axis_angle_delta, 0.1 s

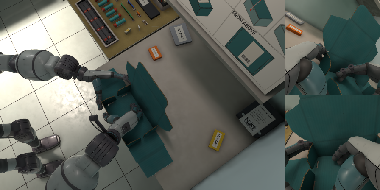R 691 -117 42, -17 63 -76, 98 0 -22, 97, tips 21 -2 153, 30 117 155, 8 115 154. L 695 -54 43, 19 -92 -35, -98 -20 -1, 119, tips 21 21 148, 30 -152 138, 5 -144 146. Base. Camera 753 -397 934, 6 33 -94, 94 -34 -6

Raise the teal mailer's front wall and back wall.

right position: -0.1 0.0 -0.5; rotation: -0.07 1.00 -0.05 0.9; gripper: 9.6; thumb: 0.0 0.1 0.0; index: 0.0 0.0 0.0; middle: -0.2 0.1 0.1
left position: 0.0 0.1 0.0; rotation: 0.00 0.00 1.00 0.5; thumb: 0.1 -0.2 0.1; index: 0.0 0.1 0.1; middle: 0.0 -0.1 -0.1
base: 0.0 0.0 0.0
